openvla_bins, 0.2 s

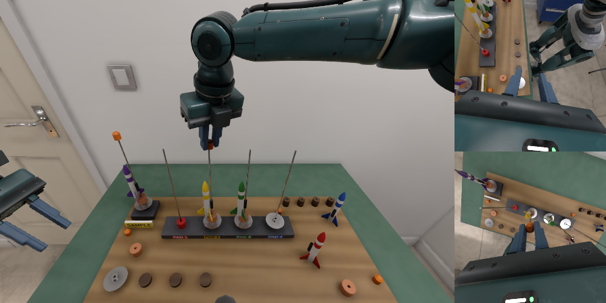R -40 -21 417, -12 68 73, 87 -28 41, 17. L -325 152 339, 68 68 26, -25 56 -79, 34. Base. Head 0 35. Camera 577, 0 -82 -57

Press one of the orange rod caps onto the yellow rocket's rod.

128 131 129 128 128 128 0 128 128 128 128 128 128 80 128 128 128 128 128
